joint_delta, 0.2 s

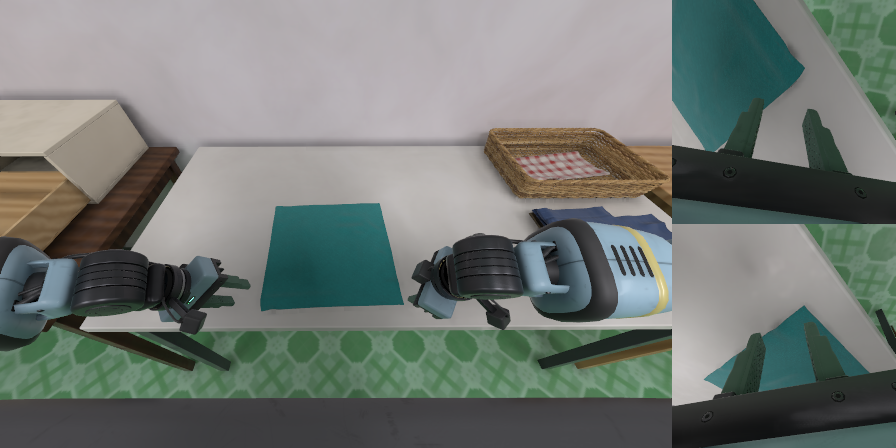R joints 102 51 -95 135 54 -79 26, 406 -174 77, 30 8 -95, -84 50 -22, 40. L joints 121 68 -122 135 57 -40 114, 399 208 76, 31 -41 -85, -50 70 -52, 40. Torso joints 404. Base. Head 0 50. Camera 192 0 544, 64 0 -77, 0 -100 0

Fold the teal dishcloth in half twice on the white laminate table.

R490504504507480504530500 L493489503509464480516500 B500500500
